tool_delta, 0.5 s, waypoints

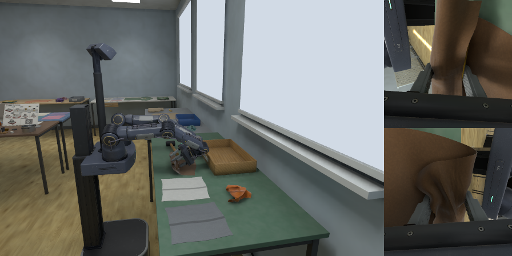R -113 644 1509, -86 51 -1, -51 -86 -10, 52. L -133 644 1609, -81 51 -30, 51 86 9, 48. Base. Camera 688, 0 25 97, 100 0 0

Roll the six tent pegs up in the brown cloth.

R500500501501500501496 L499496501500500500514 B500500500
